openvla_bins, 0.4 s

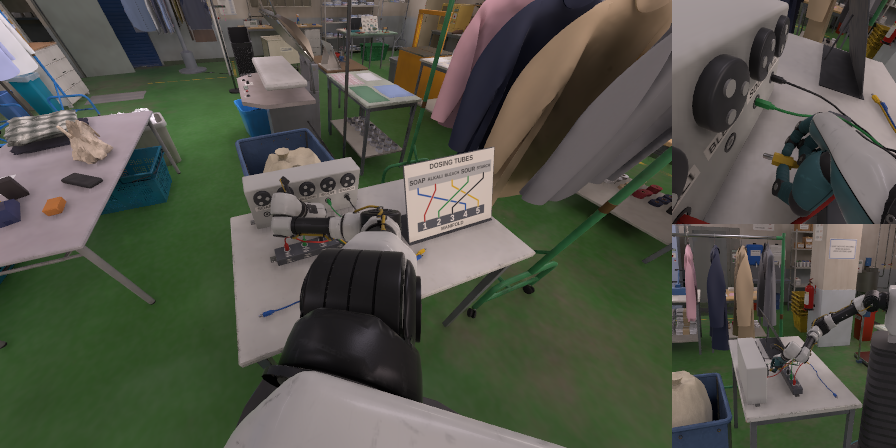R -87 -23 892, -12 36 93, 96 -21 21, 2, tips 17 34 107, 19 58 107, 6 45 62, -10 44 55, -22 42 50. Base. Head -76 46. Camera 1512, 1 -69 -72

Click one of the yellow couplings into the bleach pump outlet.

120 111 142 135 129 135 0 128 129 127 128 127 127 128 128 128 128 127 129 129 128 129 128 128 128 128 128
